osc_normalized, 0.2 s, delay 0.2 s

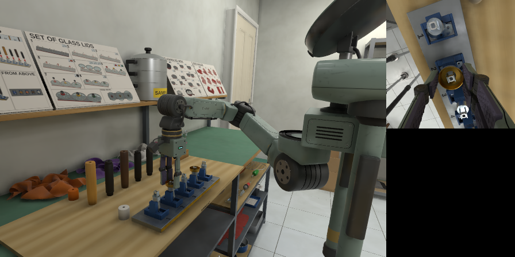R 593 110 109, 0 0 -100, 96 -30 0, 38. Base. Camera 190 706 427, 47 -86 -19, -87 -49 3

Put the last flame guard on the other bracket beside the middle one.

[0.001, 0.000, -0.004, 0.000, 0.000, 0.000, 0.06, 0.000, 0.000, 0.000]
